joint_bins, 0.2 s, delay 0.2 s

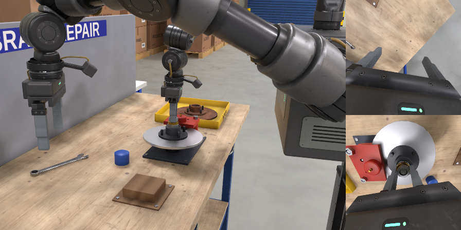R joints 109 36 -115 117 -71 8 165, 473 -250 139, 0 0 -100, -8 100 0, 33. L joints 123 23 -131 72 -74 37 149, 620 312 271, 0 0 -100, -27 96 0, 110. Torso joints 732. Base. Camera 234 946 544, 19 -93 -31, -98 -21 3

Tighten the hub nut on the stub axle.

128 128 128 128 128 128 129 92 128 128 128 128 128 128 128 255 128 128 128 128
